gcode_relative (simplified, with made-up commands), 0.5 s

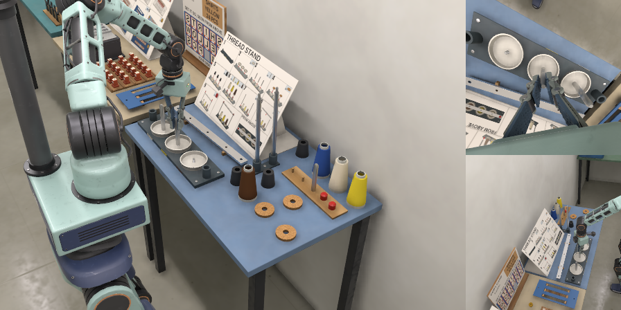R 382 384 109, 0 0 -100, -70 71 0, 13. Base. Camera -187 -1024 1151, 38 69 -62, 87 -49 0

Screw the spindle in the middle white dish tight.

G91 G1 X0.2 Y0.6 Z-0.1 A0.4 B0.1 C30.3 S24.1
